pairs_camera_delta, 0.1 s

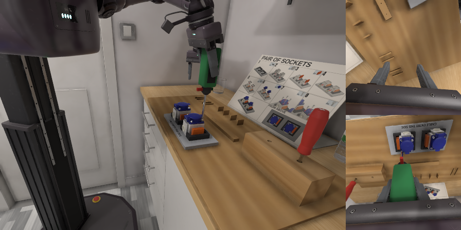R 107 -129 494, 28 83 49, -30 -40 86, 42. L 116 -180 822, -3 87 49, -97 -14 19, 60. Base. Camera 317, 5 -91 -41

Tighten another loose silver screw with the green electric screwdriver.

R: position x=+0 y=+8 z=+3 rotation rx=+0.0 ry=+0.4 rz=+0.2 grip=-10 | L: position x=+1 y=+0 z=+0 | base forward=+0 left=+0 turn_left=+0.0
